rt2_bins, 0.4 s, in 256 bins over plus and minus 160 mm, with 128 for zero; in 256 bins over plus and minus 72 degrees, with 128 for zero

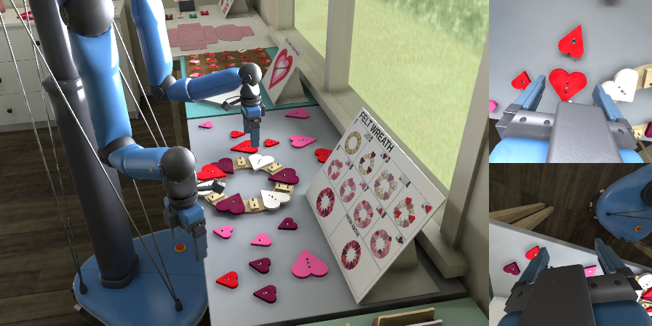R 301 -419 67, 0 0 -100, -72 70 0, 90. L 395 149 45, -1 -1 -100, 32 -95 1, 94. Base. Camera 551 -1211 795, -11 84 -53, 99 11 -4

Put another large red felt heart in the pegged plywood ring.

0 128 128 128 128 128 128 10 128 129 126 128 128 128 0 128 128 128
